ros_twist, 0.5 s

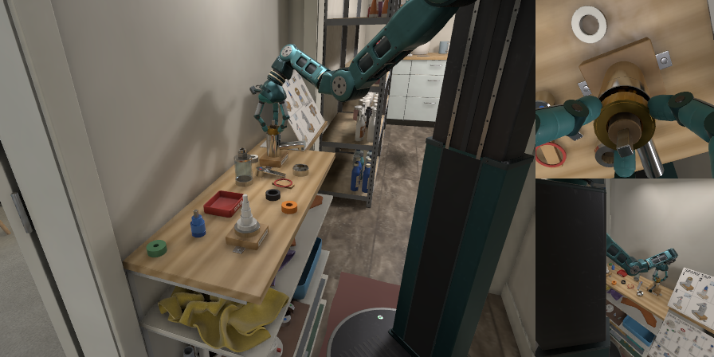R 234 -511 1035, -1 -1 -100, -99 13 1, 42, tips 0 -29 152, 26 15 152, -26 15 152. Base. Camera 756 523 1381, -39 -82 -43, -90 44 -3

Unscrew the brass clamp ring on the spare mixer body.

twist: {linear: {x: 0.001, y: -0.001, z: 0.002}, angular: {x: 0.00, y: 0.00, z: 1.77}}
gripper: {position: 0.028}
thumb: {thumb_x: 0.000, thumb_y: 0.000, thumb_z: 0.000}
index: {index_x: 0.000, index_y: 0.000, index_z: 0.000}
middle: {middle_x: 0.000, middle_y: 0.000, middle_z: 0.000}
cmd_vel: {linear: {x: 0.000, y: 0.000}, angular: {z: 0.000}}
